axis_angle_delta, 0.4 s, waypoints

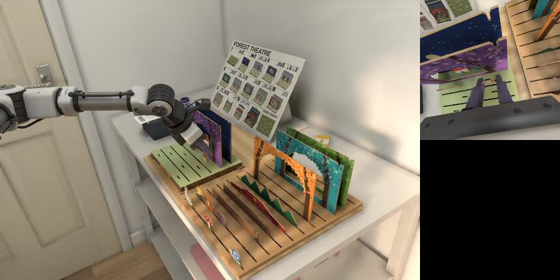R 756 227 97, 51 11 -85, 1 -99 -12, 24. Base. Camera 408 -507 591, 39 77 -50, 86 -50 -9

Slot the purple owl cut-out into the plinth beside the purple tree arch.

position: 0.7 1.7 -0.7; rotation: 0.55 -0.79 0.28 0.2; gripper: 0.0
base: 0.0 0.0 0.0
